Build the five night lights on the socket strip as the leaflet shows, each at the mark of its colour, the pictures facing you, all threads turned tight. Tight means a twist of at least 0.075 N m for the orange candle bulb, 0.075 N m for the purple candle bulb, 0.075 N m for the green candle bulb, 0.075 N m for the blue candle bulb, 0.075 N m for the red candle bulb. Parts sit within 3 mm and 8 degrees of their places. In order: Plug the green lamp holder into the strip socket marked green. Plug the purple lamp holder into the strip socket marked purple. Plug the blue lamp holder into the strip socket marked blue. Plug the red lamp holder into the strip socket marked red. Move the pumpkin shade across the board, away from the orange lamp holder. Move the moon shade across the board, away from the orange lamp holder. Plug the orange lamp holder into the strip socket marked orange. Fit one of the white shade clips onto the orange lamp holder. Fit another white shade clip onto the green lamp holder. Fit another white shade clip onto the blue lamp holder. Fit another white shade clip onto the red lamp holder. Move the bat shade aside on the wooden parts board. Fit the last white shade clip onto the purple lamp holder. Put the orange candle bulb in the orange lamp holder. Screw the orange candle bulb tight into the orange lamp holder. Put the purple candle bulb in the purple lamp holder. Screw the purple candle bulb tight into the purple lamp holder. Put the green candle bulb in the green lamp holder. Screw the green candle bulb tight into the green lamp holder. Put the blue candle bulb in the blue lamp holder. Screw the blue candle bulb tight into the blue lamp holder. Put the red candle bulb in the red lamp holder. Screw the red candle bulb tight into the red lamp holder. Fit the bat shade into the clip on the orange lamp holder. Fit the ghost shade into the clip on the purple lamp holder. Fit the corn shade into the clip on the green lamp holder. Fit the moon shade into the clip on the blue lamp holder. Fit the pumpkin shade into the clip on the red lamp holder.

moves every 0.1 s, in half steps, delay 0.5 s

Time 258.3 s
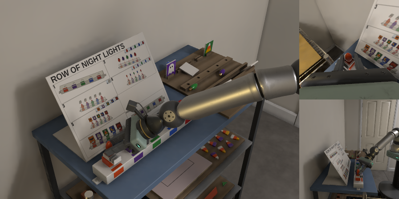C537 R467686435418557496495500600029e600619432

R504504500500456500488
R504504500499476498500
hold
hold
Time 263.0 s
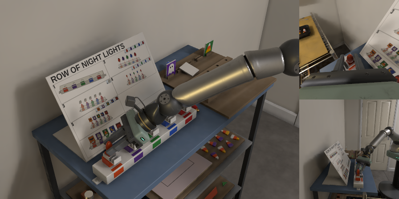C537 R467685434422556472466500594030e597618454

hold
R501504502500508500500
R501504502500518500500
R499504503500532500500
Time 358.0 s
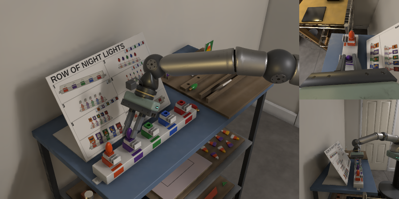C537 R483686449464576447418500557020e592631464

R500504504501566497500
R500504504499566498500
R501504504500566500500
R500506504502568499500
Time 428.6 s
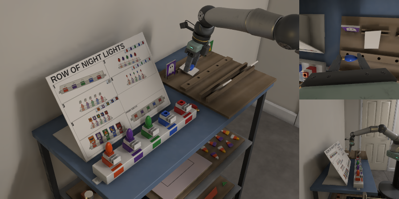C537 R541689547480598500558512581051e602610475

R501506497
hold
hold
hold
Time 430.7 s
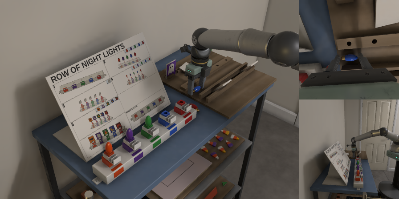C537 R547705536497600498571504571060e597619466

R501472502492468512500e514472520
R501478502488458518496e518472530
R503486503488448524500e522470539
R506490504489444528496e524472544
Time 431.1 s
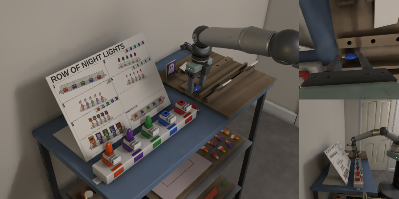C537 R547703536497600498570504571060e597617466

R505494502491442531500e525476548
R506496504491444533496
R507494506494444534500
R507496506497446537496
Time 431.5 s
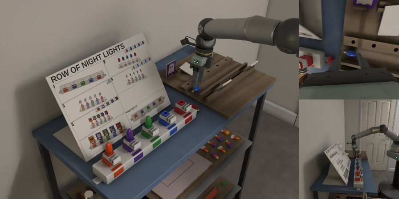C537 R547697537487598488545517587053e601611471

R506496504499448541500
R504498505501450542496e518500547
R504498505504452543500
R503500501503456542500
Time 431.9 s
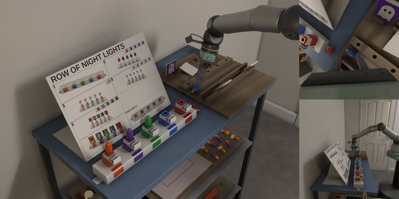C537 R548696537474593474505528596045e606605481

R503500501504462539500
R500502500503470531500
R502504499504480520500
R500504500502490512497
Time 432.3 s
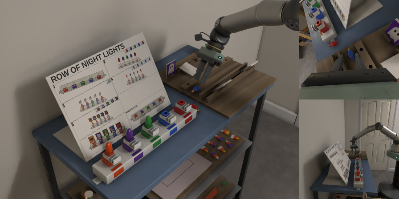C537 R549695538459581459454521586037e611603492

hold
R500500500
R501500502500500500500
hold
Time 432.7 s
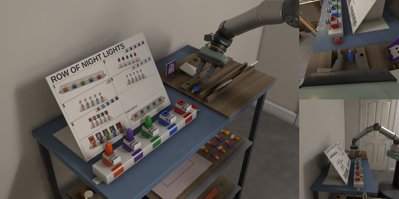C537 R550695538451571449431504572037e615605501

R500500500
hold
hold
hold
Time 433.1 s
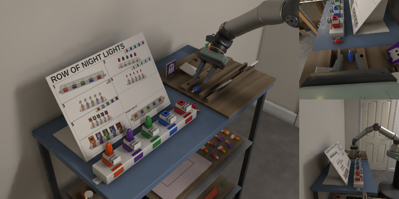C537 R550695538450569448427500569037e615606502

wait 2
R499498498507500497500
R501496497517502493500
R499494492530502488500e489466440
R497494493542504481500e486460415
R496496489553504477500e485460394
R498498488560504472500
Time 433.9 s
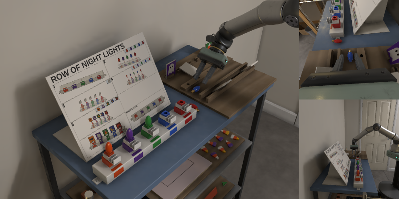C537 R550695539450569448427499569034e615606502

R496500491558502473500
R495502493549502477500
R497502499536502482500
R497502499524502489500
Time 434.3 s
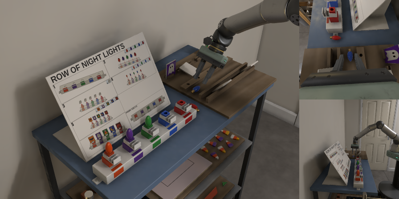C537 R549694537458585469428489569034e613599490

R500504500
R500502500504500499500
hold
hold
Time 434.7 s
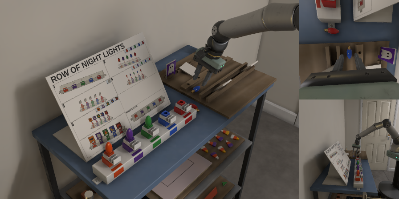C537 R549694535474596506426476563034e610595467

hold
R498508501499502498500
R497516503
R495526504500504500500e487520499
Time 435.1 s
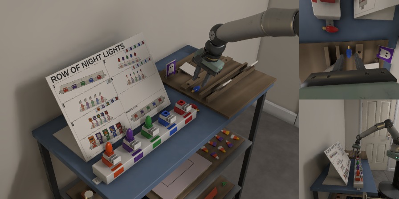C537 R549695535477596514426474562034e608597461

R493532505502506499500
R493534503
R496530506500504500500
R498518505
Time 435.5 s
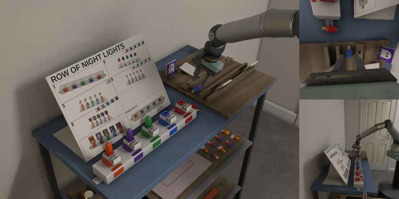C537 R548696535478597514426475562034e608597461

R496510500
R497504499
hold
R500500500500500500483
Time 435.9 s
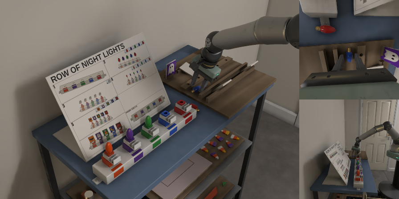C537 R547703536479597515428475565034e604602462

hold
hold
hold
hold
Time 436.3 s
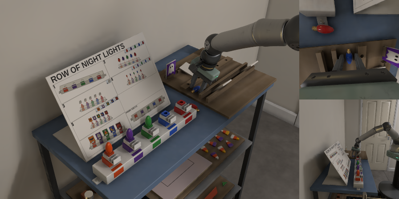C537 R547705537479597515429474565034e603604462

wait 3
R500492500502498499500
R500482496504496500500
R497466486511492500500
R491454478522488500500
R481446467534482500500e516482414
R474444454544476498500
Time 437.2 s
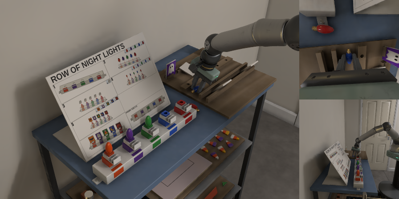C537 R547705537479597515429474565020e603604462

R462448442552472495500
R458454435555472494500
R453462428557474491500e507570358
R450466425555476487500e507600358
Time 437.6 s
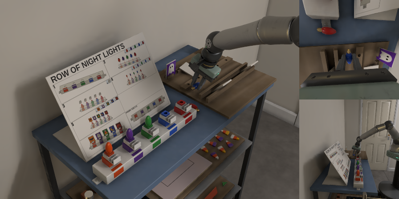C537 R546698534478595522425468558020e606600456

R448472421556480485500
R448476421557482482500
R449482423559484479500
R451488424559486479500
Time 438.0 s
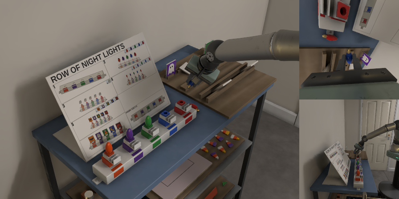C537 R538686522473582550415455527020e610601431

R455494427558490478500e514652458
R459502434555494476500e511640483
R467512448549496477500e505618502
R477516462542498481500
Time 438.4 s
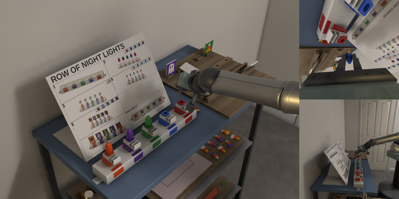C537 R529680507470562573409459498020e612626403

R484516476529500487500
R490514487516500492500
R498508494507500497500
hold
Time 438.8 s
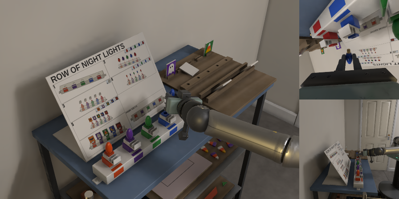C537 R517677489471527592405484474020e615657393

hold
hold
hold
R498502501499500498500
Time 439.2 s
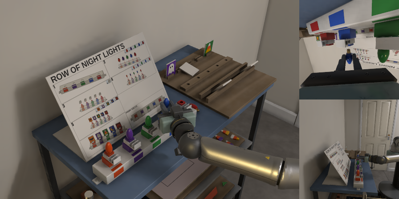C537 R513680482472509596404501472020e615671396

R498504501
R500508500497500499500
R500510500
R500510500497502499500
R501512502
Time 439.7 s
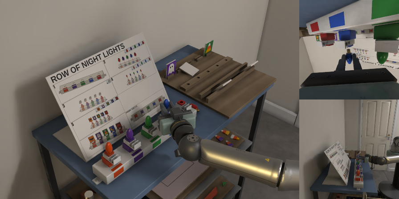C537 R513681482472508596404501472020e615672396

R500510500
R498506501
R498504501
hold
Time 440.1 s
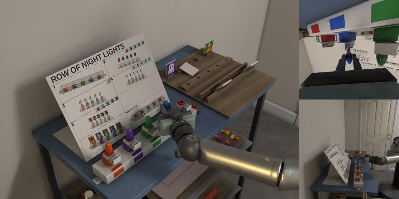C537 R513682482472509595404502471020e615672396

hold
R500502500500498500517
hold
R500502500500500500500
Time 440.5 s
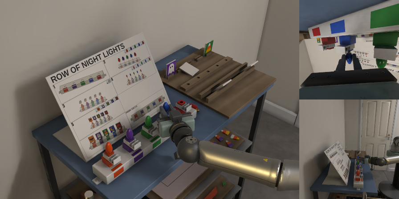C537 R513684482473510596404502472020e614672397

hold
R500498500
R502492495
R504486488
R505476479497500497500
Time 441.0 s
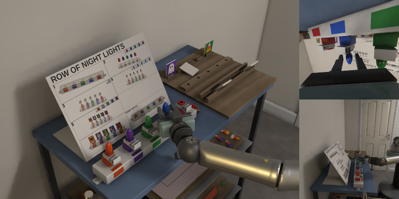C537 R513684482472510595404502472038e615672396

R506464476492500495500
R508452476483498489500
R505450481471498481500e501392487
R503452490459496473500e491358510
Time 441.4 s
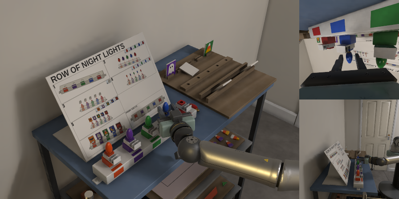C537 R513684482472510596404502472037e615672396

R499458503451494468497e484346536
R497468510446492467500
R497482514445488468500
R495492515443486469500
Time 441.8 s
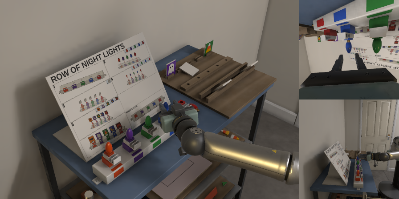C537 R515675476472521594405506470037e616661392

R495498515441486469500
R495510515442484471500
R496522512440482474497e466472618
R497536510442482478500
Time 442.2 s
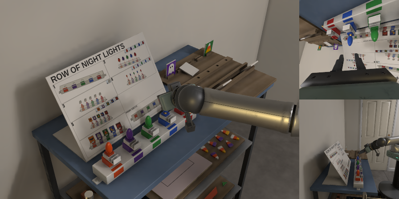C537 R515667477478559577409516462034e613630399

R497546508447484480500
R500554504457486484500
R501560504468490489500
R501556502480494493500
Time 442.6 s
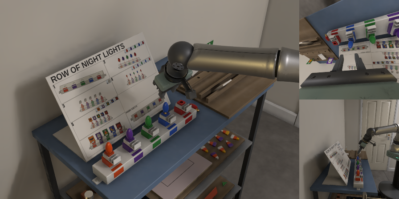C537 R514667480488590542418515444034e607610423

R501544502490498497500
R502530499
R500518500
hold
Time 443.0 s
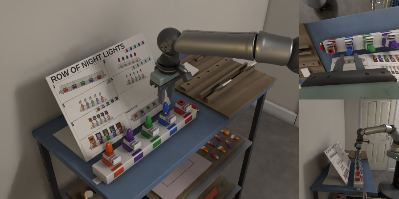C537 R513677481498600507427503431031e600612446

R500502500500500500485
hold
hold
hold
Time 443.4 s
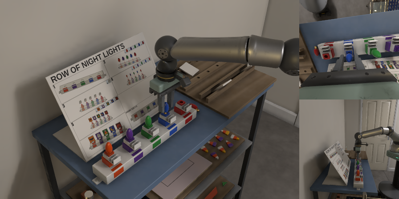C537 R513685482500600500429500430031e598616451

R500500500500500500495
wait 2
R499502498500518500500
R499502498500538500500e496508491
R499502498500564500500
R499502498500590500500
R500502500500604500500
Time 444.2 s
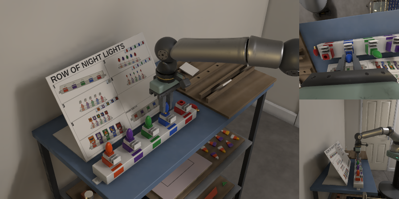C537 R513686482500600500429500430020e597616451

R500502500500610500500e497514486
R500502500500614500500
R500502500500614500500
R500502500500612500500e496514489
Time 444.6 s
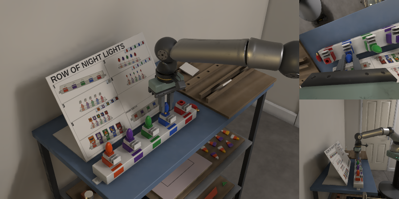C537 R513686481500600500412500453020e597617449

R498502501502612499500
R498502501502612499500
R500502500500614500500
R500502500500614500500e496514491
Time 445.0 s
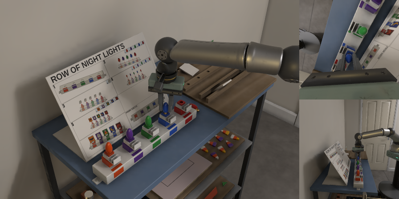C537 R513686481500600500403500523020e596620447

R500502500500612500500
R500502500500612500500
R501502502500614500500e495514493
R501502502500614500500
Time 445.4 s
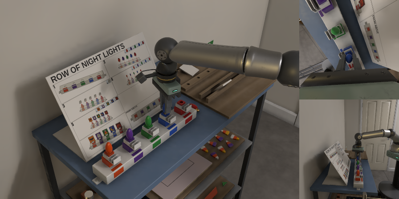C537 R513686481501600500455500589020e596622445

R500502500502612499500
R500502500501612497500
R501502502500614500500e496514495
R501502502500614500500
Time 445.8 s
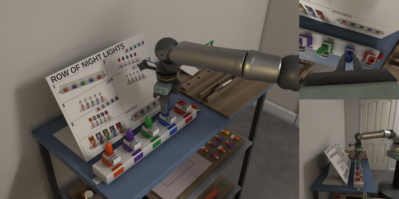C537 R513686481500600500549500587020e595624443

R500502500500612500500
R500502500500608500500e497510497
R500502500500598500500
R500502500500576500500
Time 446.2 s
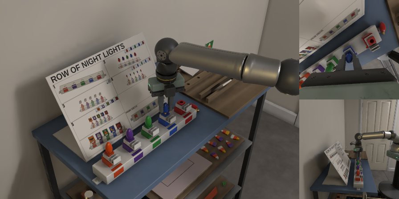C537 R513686481500600500598500520020e595627442

R500502500500550500510
R500502500500524500500
hold
R500500500
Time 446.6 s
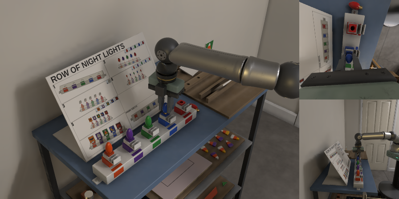C537 R513687481500600500579500439020e594629441

R500500500500500500500
hold
hold
R500500500500482500500
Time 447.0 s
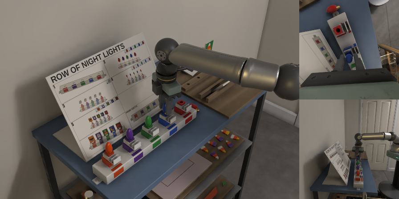C537 R513687481500600500549500413030e594629441

R500500500500462500500e498502501
R501498502500434500500
R500500500500410500500
R500500500500396500500e501496502
R500500500500390500500
R500500500500386500500
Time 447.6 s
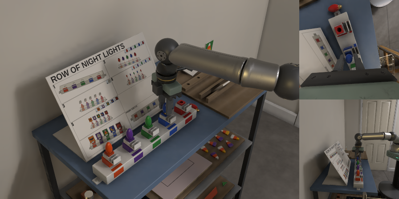C537 R513687481500600500556500417030e594629441

R501498502500386500500e502490506
R500500500500388500500
R499500498500388500500
R500498500500388500500e501492504
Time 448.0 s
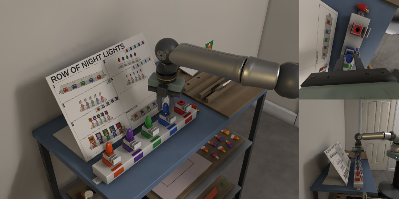C537 R513687482500600500596500473030e594628441

R500500500500386500500
R500502500500386500500
R500500500500388500500e502492506
R500500500500388500500
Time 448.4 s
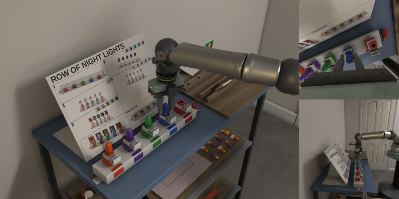C537 R513687481500600500583500556030e595626442

R500500500500386500500
R501498502500386500500e503490507
R500500500500388500500
R499500498500388500500
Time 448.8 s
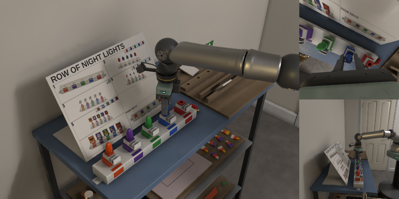C537 R513687482500600500511500599030e595624444

R500498500500388500500e506492504
R500500500500388500500
R499502498500388500500
R501498502501392502500
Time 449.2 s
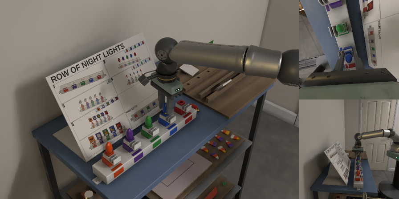C537 R513687482500600500439500580030e596622446

R502500499500400500500e504490505
R500500500500424500500
R501502502500452500486
R500498500500476500500
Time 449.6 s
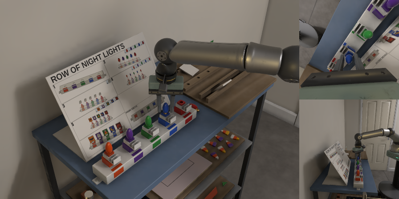C537 R513687481501600500400501495030e596620448

hold
hold
R500500500498500501495
hold
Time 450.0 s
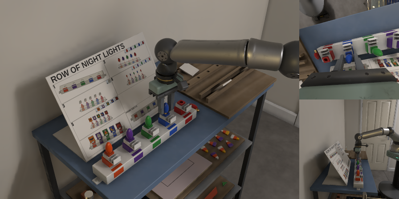C537 R513687482500600500424500435030e597617449

hold
R499500498500518500500
R499500498500540500500
R499500498500566500500
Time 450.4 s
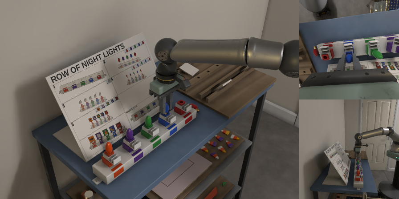C537 R513687482500600500429501430020e597617450

R499500498500590500500e499512486
R499500498501604502500
R500500500501610502500
R500500500500612500500
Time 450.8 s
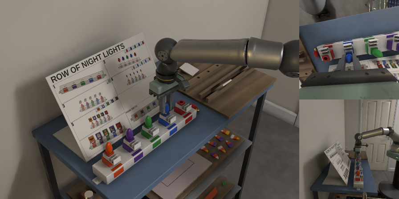C537 R513687482500600500422500437020e597617450

R498500501500612500500e496516491
R498500501500614500500
R500500500500614500500
R500500500501612502500e497510486
